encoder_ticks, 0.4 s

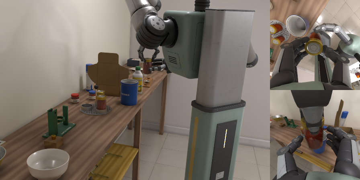R joints 27 58 -52 128 -19 2 144, 454 -6 224, 32 93 -20, 94 -33 0, 68, tips 0 -44 145, 23 41 147, 0 42 147, -23 42 147. L joints 136 6 -124 108 -50 36 -94, 456 4 278, -2 1 -100, -26 -97 -1, 46, tips 0 29 144, 23 -24 147, 0 -35 147, -23 -26 146. Torso joints 691. Base. Camera -937 883 590, 83 -48 -29, -49 -87 4
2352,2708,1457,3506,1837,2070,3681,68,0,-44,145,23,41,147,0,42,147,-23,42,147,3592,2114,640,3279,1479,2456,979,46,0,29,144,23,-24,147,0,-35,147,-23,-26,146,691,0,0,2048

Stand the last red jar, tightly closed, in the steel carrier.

2352,2707,1457,3506,1837,2069,3681,78,0,-49,145,23,47,147,0,47,147,-23,47,146,3609,2203,596,3330,1462,2435,965,31,0,-1,132,23,-11,143,0,-11,142,-23,-10,141,691,0,0,2048
